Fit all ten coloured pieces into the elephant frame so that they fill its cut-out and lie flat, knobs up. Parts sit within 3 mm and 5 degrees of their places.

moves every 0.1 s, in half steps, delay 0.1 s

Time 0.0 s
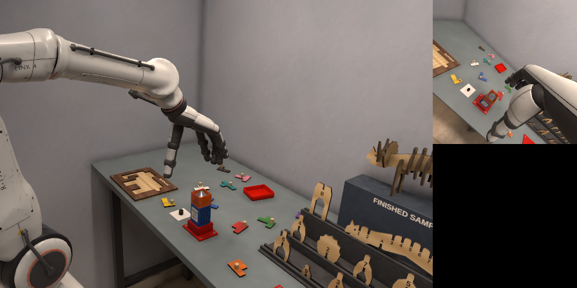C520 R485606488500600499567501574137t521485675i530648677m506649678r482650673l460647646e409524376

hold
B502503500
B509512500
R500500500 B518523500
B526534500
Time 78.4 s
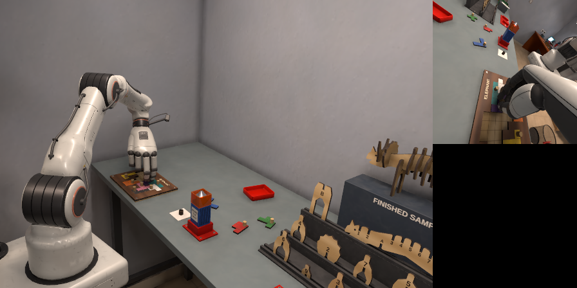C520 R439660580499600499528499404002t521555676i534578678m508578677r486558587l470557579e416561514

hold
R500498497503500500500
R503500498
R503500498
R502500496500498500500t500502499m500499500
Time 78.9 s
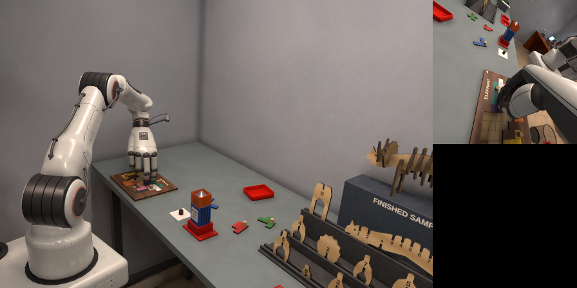C520 R439661580499600500528501404002t521555676i534578678m508578677r486558587l470557579e416560513

R500500497t500501500i500499500m500499500
R500498497500500500500t500499500i500501500m500501500
Rt500499500i500502500m500502500
Rt500498500i500503500m500503500
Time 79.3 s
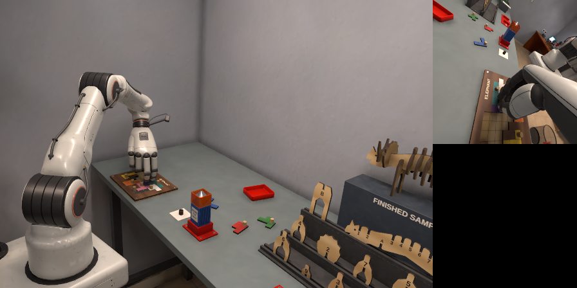C520 R439661580499600500528500404003t521554677i534578678m508578677r486558587l470557579e416560513

R500490497t500498500i500503500m500503500
R500480497t500494500i500506500m500506500r500500501l500500501
R500472497t501492500i500508500m500508500r500500503l500500502
R502472496500502500500t501493500m500507500l500500502
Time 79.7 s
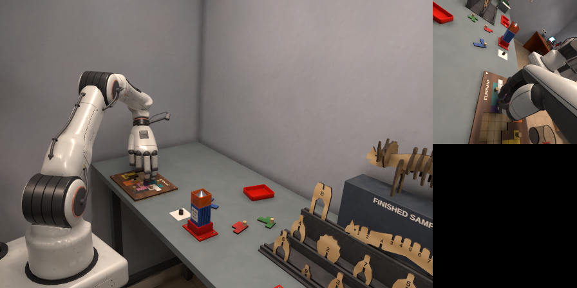C520 R439659580499600500528500404010t520551677i534582677m508582677r486558588l469557579e416560513

R518476487500508500500r500500503l500500502
R535480474500516500500r500500503l500500502
R559488458500526500500r500500503l501500502
R576496448500532500500
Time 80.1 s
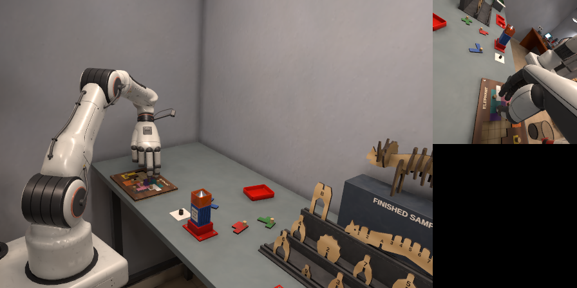C520 R445654576499600500520501402024t521544676i534589677m508589677r486558592l469557582e418557510

R587502442497536500500l501499501
R588500441497538500500
R587502439497538500500l500499501
R587502439499538498500
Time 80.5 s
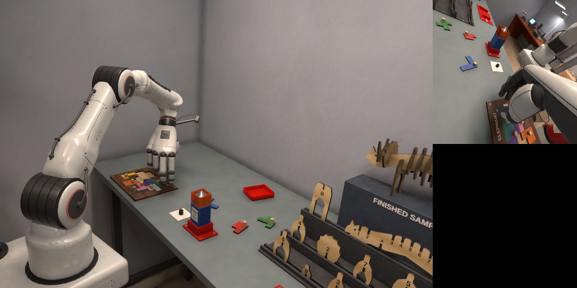C520 R461654566499600500496500400024t521544676i534589678m508589677r486557593l470556584e429555506

R585504441499536498500
R585504443499536498500
R585506443499536498500
R582506443499536498500
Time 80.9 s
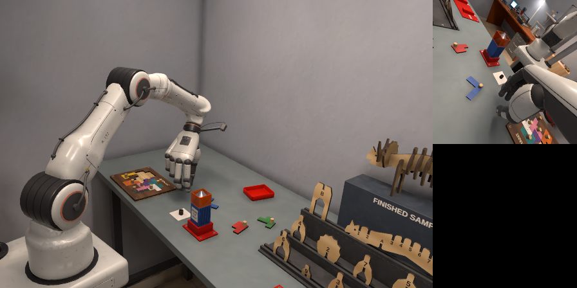C520 R479655554499600500469499405024t521544676i534589678m508589677r486558593l469556584e441554501

R570508450499530498500
R557510459499524498500
R535514476499514498500
R514518489500506497500
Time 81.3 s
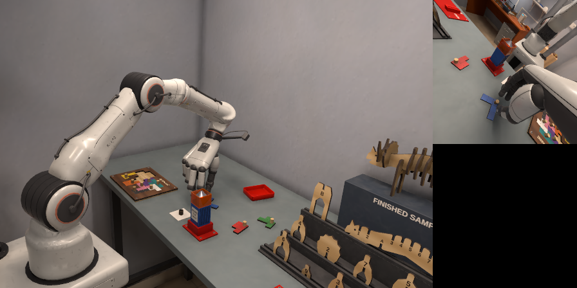C520 R496658543500600499446499416024t521544676i534589678m508589677r486558593l469556584e451557497

R503512498
R499502498
hold
hold
hold
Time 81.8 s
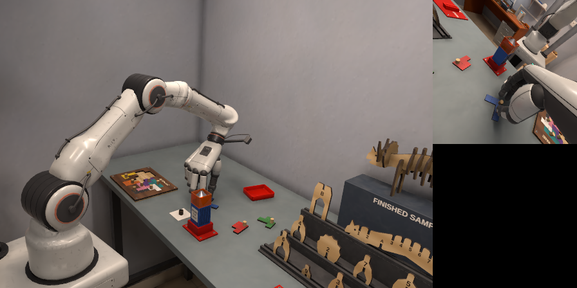C520 R497660542501600499445499417024t521544676i534589678m508589677r486558593l469556584e452558497

R499498498
R497498500
hold
hold
hold
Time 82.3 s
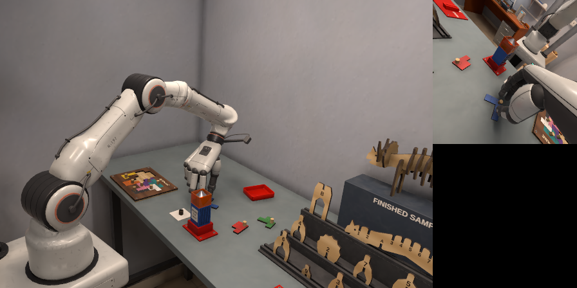C520 R497660542501600499445499417024t521544676i534589678m508589677r486558593l469556584e452558497

R500506497500500503500
R500510497t500502500i500499500m501499500
R500508497t500505500i500497500m501496500
hold
Rt500504500i500496500m500496500
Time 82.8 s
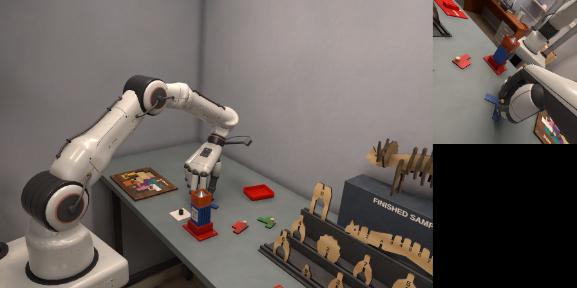C520 R497662542499600499445498417022t521545676i534588678m509588677r486558593l469556584e453559498

Rt500504500i500497500m500496500
Rt500504500i500496500m500496500
Rt500504500i500496500m500496500
Rt500504500i500496500m500496500
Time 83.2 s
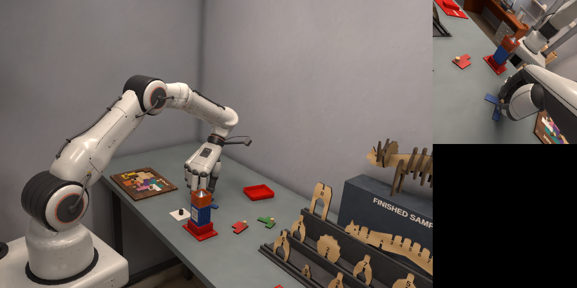C520 R497662542500600499445499417010t522551677i534583678m509582677r486558593l469556584e453559498

Rt500504500i500496500m500496500
Rt500504500i500496500m500496500
Rt500501500i499500500m499500500
Rt500503499i499500500m499500500r500500498l501500499
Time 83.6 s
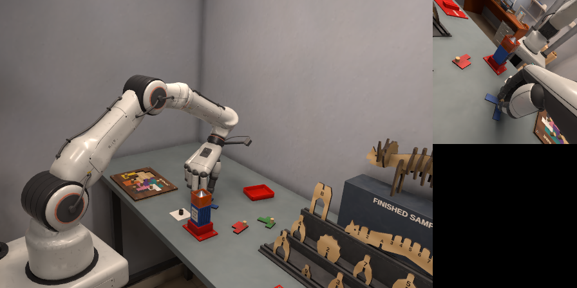C520 R497662542500600499445499417003t522554677i534579678m509578678r486558593l469556584e453559498

Rr500500496l501501497
R499490498t500504499i500497499m500498499r500500496l501501496
R499480498r500501496
R499472498l500500498
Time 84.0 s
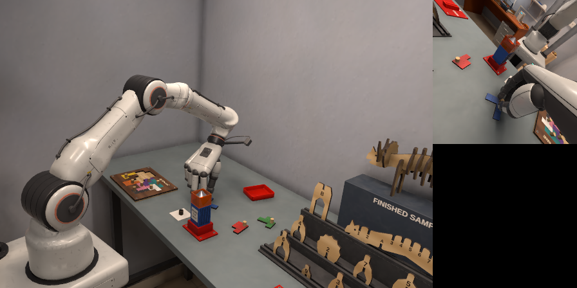C520 R497661542499600499445498417003t521555677i534580678m508578678r486558590l470556581e453559497

R499474498
R500482497
hold
hold
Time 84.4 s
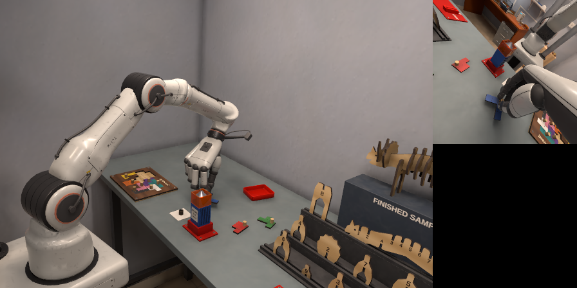C520 R497656542500600499445499416002t521556677i534579678m509577677r486558588l469556580e452557496

hold
hold
R494492502500494500500
R489484508500486500500
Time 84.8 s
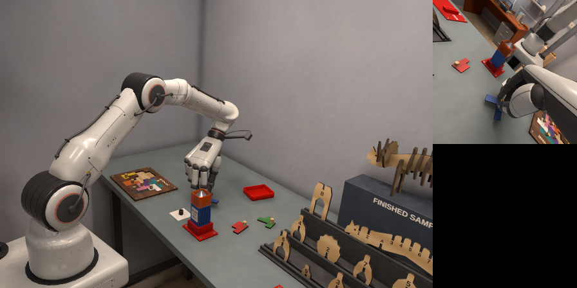C520 R497656542500600499445499416002t521556677i534579678m509577677r486558588l469556579e452557496

R479482516500476500500
R474486519500468500500
R471490522500462500500
R472490523502462499500
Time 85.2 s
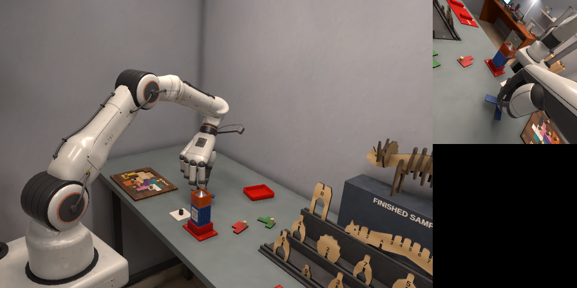C520 R493653546499600499460498408002t521556677i534579678m509577677r486558588l469556579e447555498

R470492523500462500500
R470492523501462502500
R471494524500464500500
R472496523502464499500
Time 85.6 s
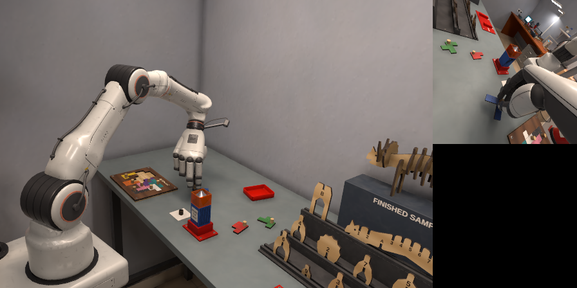C520 R487652551499600499488499401002t521556677i534579678m509577677r486558588l469556579e440552499

R471496524502462499500
R471494522500462500500
R470494523500464500500
R470496523501462502500
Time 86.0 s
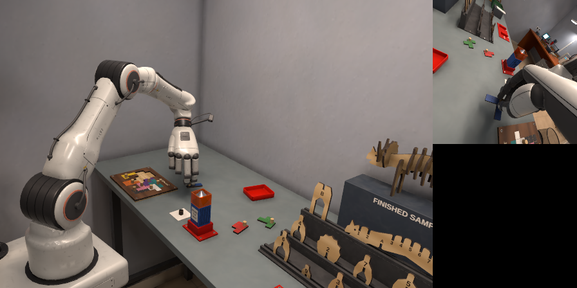C520 R480651557499600499520499402002t521556677i534579678m509577677r486558588l469556579e434550500

R471496522503462500500
R471496522502462499500
R470496523502462499500
R471496524501464502500
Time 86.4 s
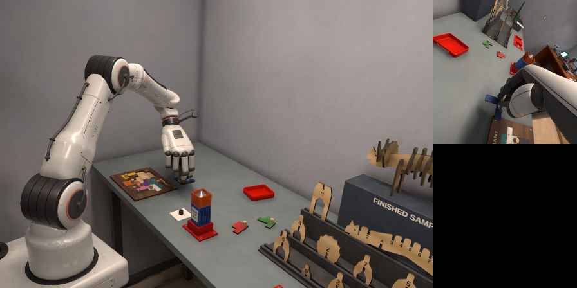C520 R473651563500600499547500412002t521556677i534579678m509577677r486558588l469556579e427547499

R471498522501464502500
R473498520502462499500
R471498522502462499500
R472496523503462500500
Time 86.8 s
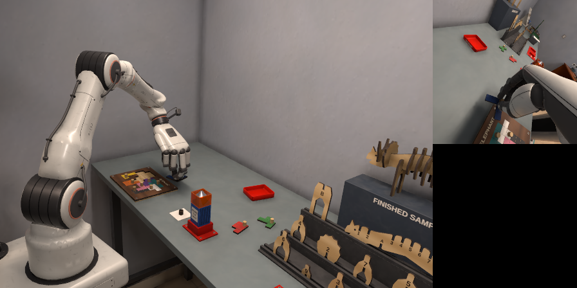C520 R468651568499600499567500426002t521556677i534579678m509577677r486558588l469556579e422544497

R472498523503462500500
R471500522503464500500
R470498523502464499500
R471498522502462499500
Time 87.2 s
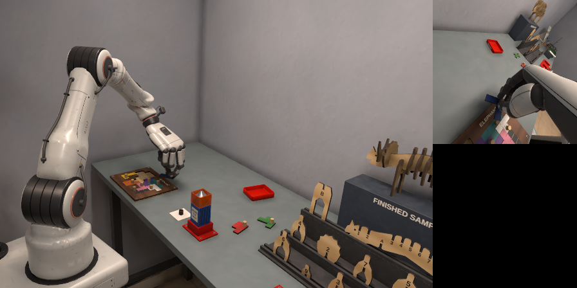C520 R461651574499600500587501451002t521556677i534579678m509577677r486558588l469556579e417541494

R471500522503462500500
R471500522503462500500
R470500523503462500500
R472498523503462500500
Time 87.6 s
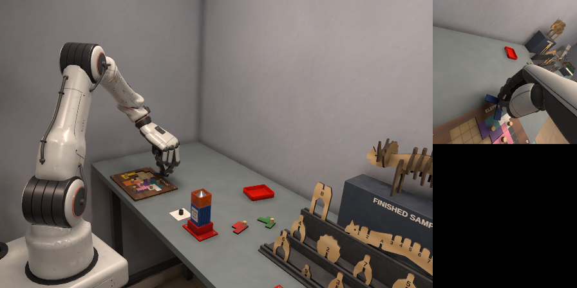C520 R455652579499600500597501475002t521556677i534579678m509577677r486558588l469556579e414538491

R471500522501462502500
R471502522503464500500
R472502523503464500500
R472502523503462500500
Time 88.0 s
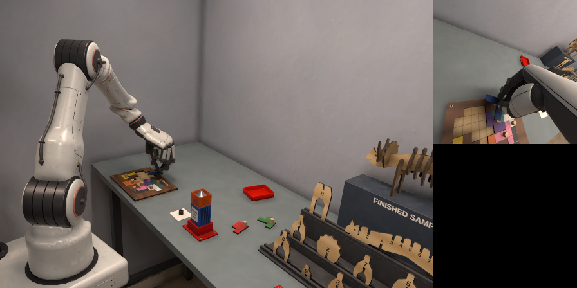C520 R448652585499600500600501506002t521556677i534579678m509577677r486558588l469556579e412536488

R471506522503462500500
R473506520503464500500
R477508520503470500500
R482510516503476500500
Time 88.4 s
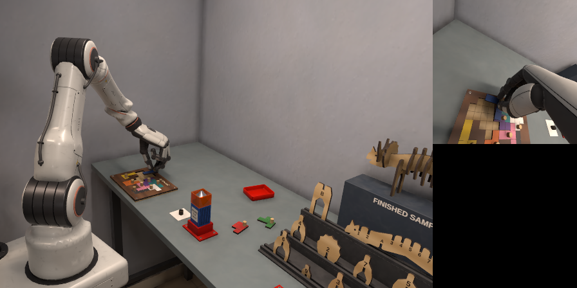C520 R442654590499600500594501534002t521556677i534579678m509577677r486558588l469556579e411535486

R490518507503484500500
R496520501
R499514498501498502500
hold
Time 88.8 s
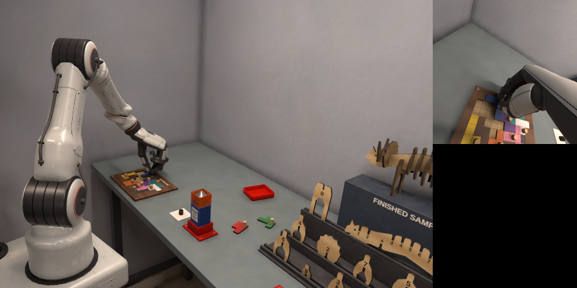C520 R440658592498600501590501543002t521556677i534579678m509577677r486558588l469556579e410535487

hold
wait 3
R503496498
hold
hold
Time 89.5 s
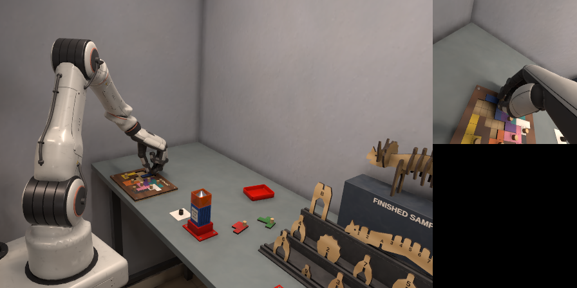C520 R440658592498600501590502543002t521556677i534579678m509577677r486558588l469556579e411535487

R500498497
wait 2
R500500497499502498500
hold
R499502498
R499504498
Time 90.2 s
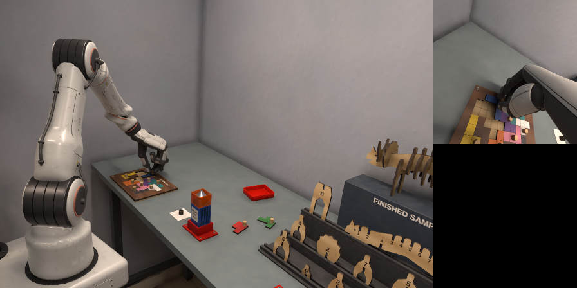C520 R440659592499600500591501542002t521556677i534579678m509577677r486558588l469556579e411536487

R500504497
R500504497
hold
hold
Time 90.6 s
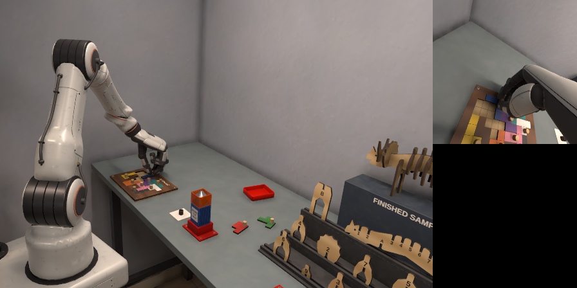C520 R440660592499600500590501543002t521556677i534579678m509577677r486558588l469556579e411536488

hold
R502500496
R503500498
R503502498
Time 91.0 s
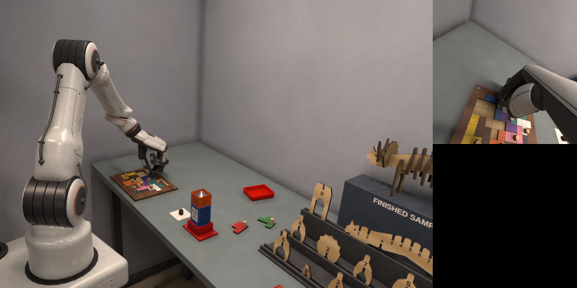C520 R440660592499600500591501543002t521556677i534579678m509577677r486558588l469556579e411536488

R500500497502498499500t501502499m500499500
R500500497502500499500t500501500i500499500m500499500
Rt500499500i500501500m500501500
Rt500499500i500502500m500502500
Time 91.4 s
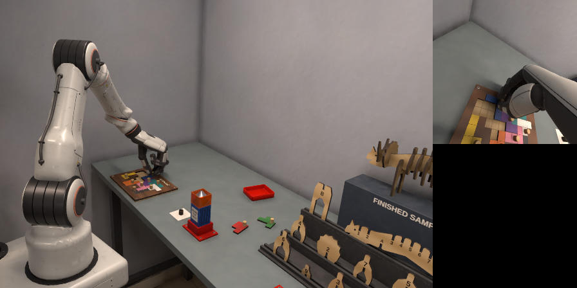C520 R440661592499600501590501543002t521555677i534579678m509577678r486558588l469556579e411536488

R500496497t500498500i500503500m500503500
R500488497t500498500i500503500m500503500
R500480497t500494500i500505500m500506500r500500501l500500501
R500474497t500490500i500508500m500509500r500500503l500500502
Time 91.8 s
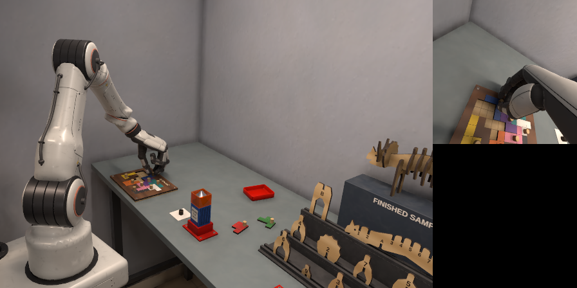C520 R441659592499600501591501543008t521553677i534583678m509580677r486558588l469556579e411536488

R504472495t500492500i500506500l500500502
R522478483500508500500r500500503l501500502
R545488466500514500500r500500503l501500502
R565494451500520500500r500499502
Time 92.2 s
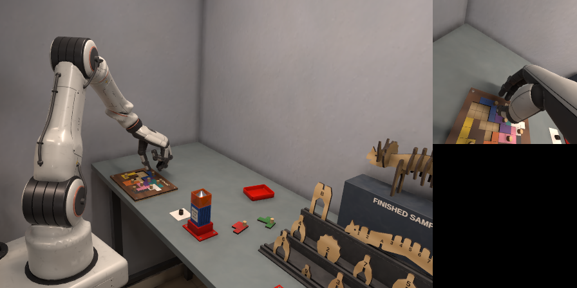C520 R442655591499600501591500541024t521544677i534589678m509589677r486558591l469556582e411534485

R578494441498526501500r500499502l500499502
R586494438498528501500i499500500
R586496438499528498500
R586496438499528498500
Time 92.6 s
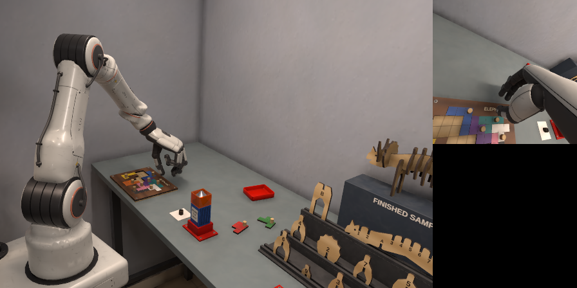C520 R461654578498600501598502522024t521544677i534590678m509589677r486557594l469555584e415532481

R585498436499528498500l501500500
R586498438499528498500
R584496439499526498500
R584498439499526498500
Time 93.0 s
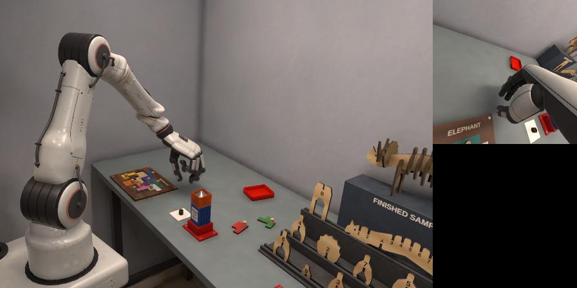C520 R479654565498600501600502501024t521544677i533590678m509589677r486557594l470555584e420531478

R585498436498528497500
R585500436498528497500
R586498438499528498500
R584498439499528498500
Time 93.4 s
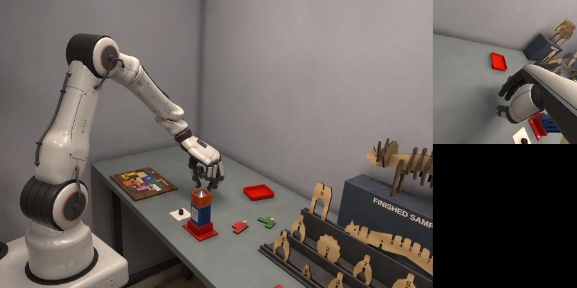C520 R497654552499600500598501481024t521544677i533590678m509589677r486557594l470555584e426531476

R584498439499528498500
R584500439498526497500
R586500438498526497500
R584500439499528498500
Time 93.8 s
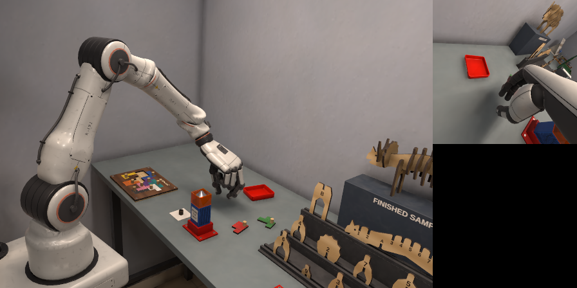C520 R514654541499600500593501464024t521544677i533590678m509589677r486557594l470555584e433533476

R584500439499528498500
R584500439498526497500
R584502439498526497500
R583502440499528498500
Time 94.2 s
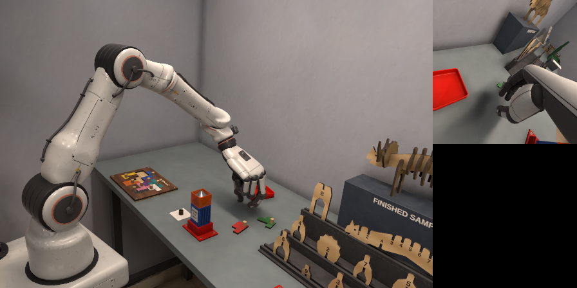C520 R532654528499600500584501445024t521544677i533590678m509589677r486557594l470555584e442537476

R578504444499526498500
R567508452499522496500
R553514460499516496500
R527520480499508498500
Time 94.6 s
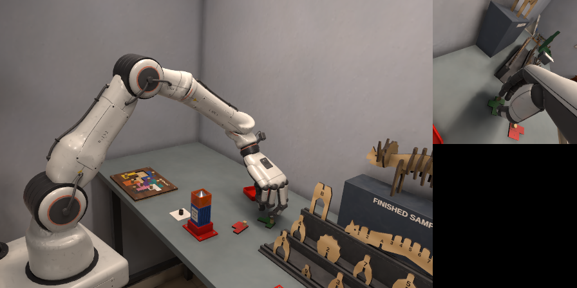C520 R551656515500600500571500429024t521544677i533590678m509589677r486557594l470555584e452542477

R508524494
R498516501
hold
hold
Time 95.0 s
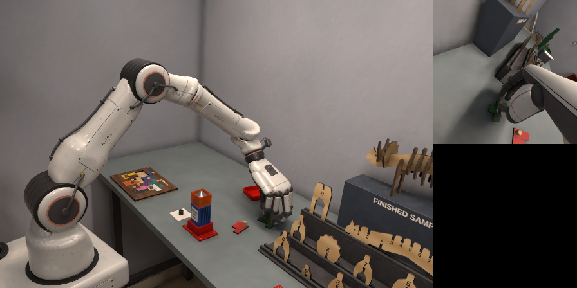C520 R553660514499600499569500428024t521544677i533590678m509589677r486557594l470555584e456545478

hold
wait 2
R497498500
hold
R497500500
